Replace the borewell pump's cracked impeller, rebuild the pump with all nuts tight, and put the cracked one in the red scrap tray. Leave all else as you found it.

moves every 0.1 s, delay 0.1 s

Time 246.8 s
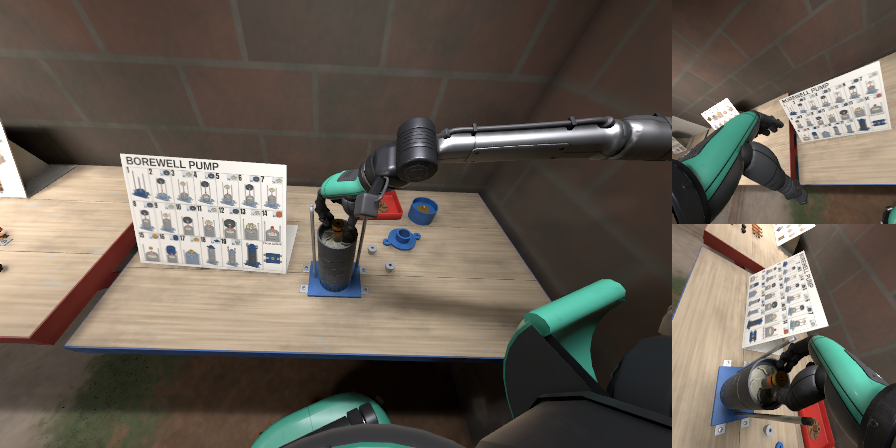C547 R502587333502600509411498545028t515525624i524568626m506568625r490540566l478539559e603524295 L407529298500600500534500406096t515512623i521394624m504394625r487393622l472396602e374536225 E480540

R501500501500460502500e501522505
R502500501499457501500e493523511 Le500503502
R500499501499452501500e484521518 Le499499498
R499500498499447501500
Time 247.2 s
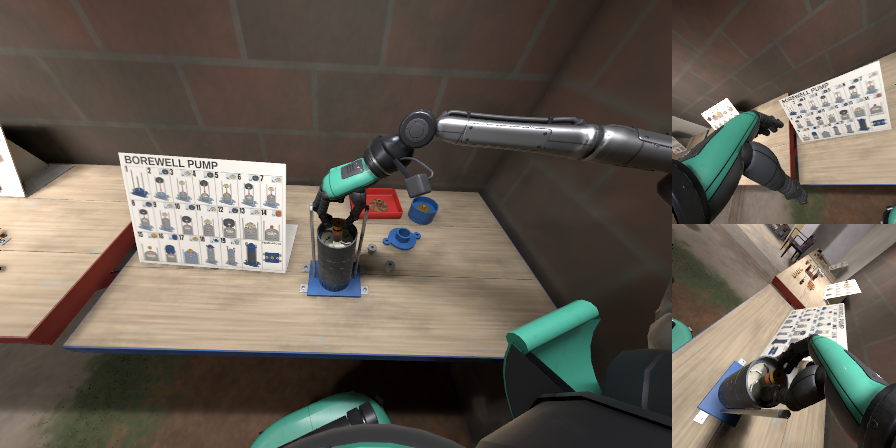C547 R503587334497600508401498487026t515525624i524568626m505565624r490540566l478539559e602531296 L407529298500600500534500406096t515512623i521394624m504394625r487393622l472396602e373536225 E480540

R498500497500442501500m501504501
R498500499500439501500
R499500501499438500500e449502531
R500501502499438500500e445498528
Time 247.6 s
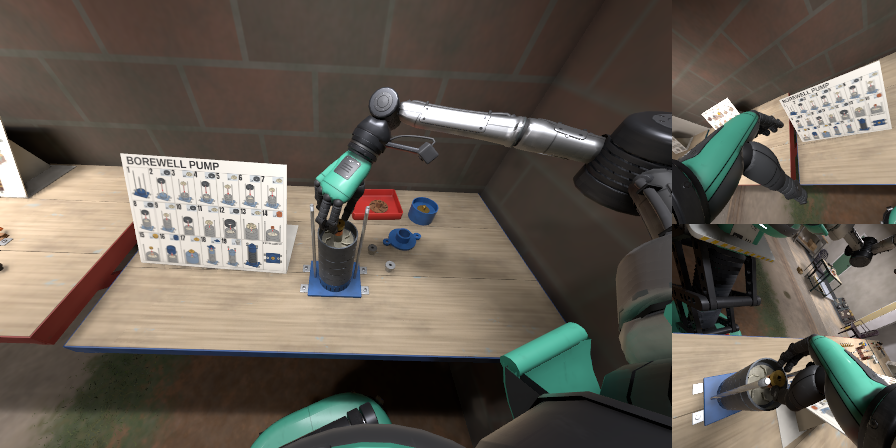C547 R502588334490600502452497413028t515525624i524568626m507569625r490540566l478539559e585536311 L407529298500600500534500406096t515512623i521394624m504394625r487393622l472396602e374535225 E480540

R500501502500438500500e446495522
R500502501500438499500e447494517
R499501500500438499500e452487511
R499502500500448499500e462482506
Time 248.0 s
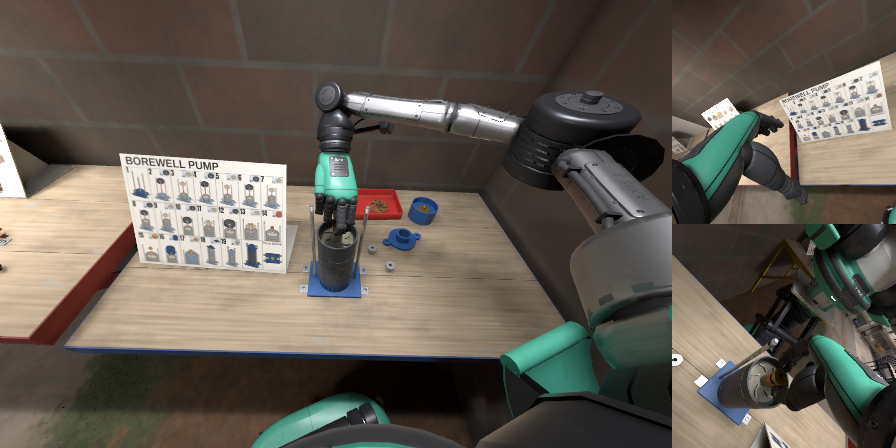C547 R502588334492599494537497407028t515525624i524568626m507569625r490540566l478539559e564533318 L407529298500600500534500406096t515512623i521394624m504394625r487393622l472396602e374535224 E480540

R500500500500470499500
hold
R501500500
hold
